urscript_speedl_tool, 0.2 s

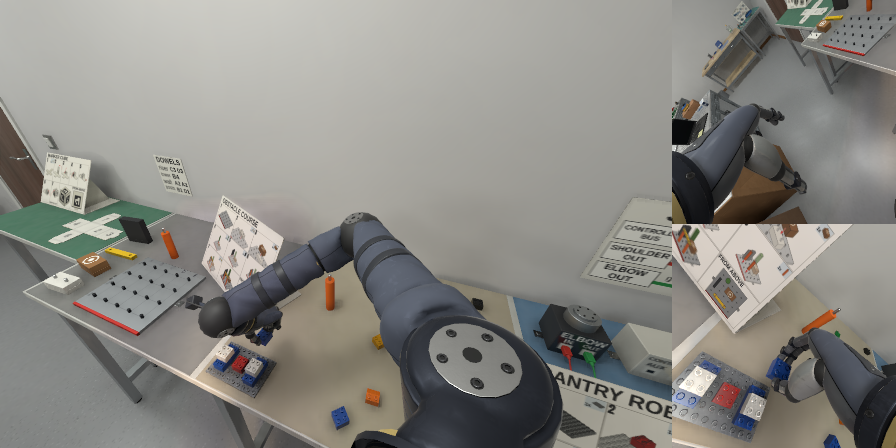R -190 592 421, 0 100 0, 40 0 92, 25, tips 15 26 124, 23 66 125, 6 66 125, -10 42 56, -22 42 51. L -510 291 -88, 0 100 0, 83 0 -56, 96, tips 15 12 123, 23 -106 124, 6 -106 125, -10 -40 67, -21 -39 60. Base. Head -56 31. Camera 690, 0 52 86, 100 0 0

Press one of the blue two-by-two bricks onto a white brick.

speedl(in_tool([-0.002, -0.171, -0.001, 0.00, 0.00, 0.00]), a=5) # right
rq_move(228) # right
set_thumb([-0.008, -0.001, 0.000]) # right
set_index([0.000, 0.000, 0.000]) # right
set_middle([0.000, 0.000, 0.000]) # right
set_ring([0.000, 0.000, 0.000]) # right
set_little([0.000, 0.000, 0.000]) # right
speedl(in_tool([0.000, 0.000, 0.000, 0.00, 0.00, 0.00]), a=5) # left
rq_move(0) # left
set_thumb([0.000, 0.000, 0.000]) # left
set_index([0.000, 0.000, 0.000]) # left
set_middle([0.000, 0.000, 0.000]) # left
set_ring([0.000, 0.000, 0.000]) # left
set_little([0.000, 0.000, 0.000]) # left
set_base([0.000, 0.000, 0.00])
set_head([0.00, 0.00])
